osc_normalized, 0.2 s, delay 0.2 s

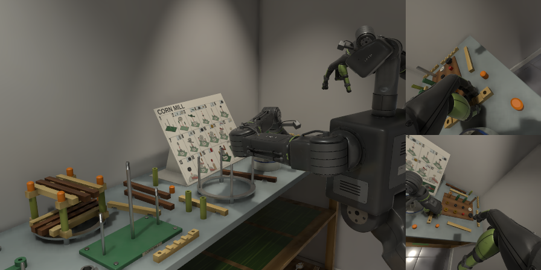R 383 -294 304, -1 0 -100, 99 -11 -1, 96, tips 15 -12 123, 23 106 124, 6 106 125, -10 40 67, -21 39 60. L 507 -145 16, 1 1 -100, -27 96 1, 14, tips 15 -33 124, 23 -62 125, 7 -60 126, -10 -40 62, -21 -39 56. Base. Camera -564 1061 545, 78 -57 -26, -60 -80 -2

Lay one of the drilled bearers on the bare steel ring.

[0.000, 0.000, 0.000, 0.000, 0.000, 0.000, -1.00, 0.000, 0.000, 0.000, 0.000, 0.000, 0.000, 0.000, 0.000, 0.000, 0.000, 0.000, 0.000, 0.000, 0.000, 0.000, -0.003, 0.003, 0.055, 0.000, 0.000, 0.000, 0.99, 0.000, 0.000, 0.000, 0.000, 0.000, 0.000, 0.000, 0.000, 0.000, 0.000, 0.001, -0.006, -0.004, 0.000, -0.008, 0.000, 0.000, 0.000]
